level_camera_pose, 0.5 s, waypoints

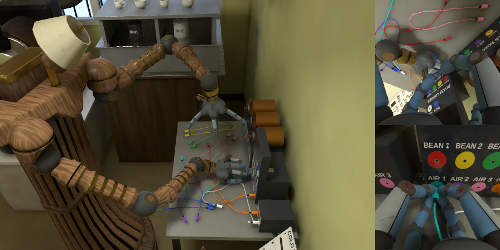R 260 1288 1111, 95 31 -1, -23 67 -71, 8, tips 0 -19 178, 13 -1 178, 1 9 179, -14 0 178. L 106 1047 1234, 14 99 -1, 9 -1 100, 22, tips 0 21 163, 146 0 157, 0 -21 163, -146 0 158. Base. Camera 1328, -3 64 77, 100 5 0
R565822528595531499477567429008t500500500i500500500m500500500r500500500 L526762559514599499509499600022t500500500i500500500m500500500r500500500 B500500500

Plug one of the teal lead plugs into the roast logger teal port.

R567823527595532499477567429000t501539470i449498450m501449449r549499454 L527762559514599499509499600022i501500499
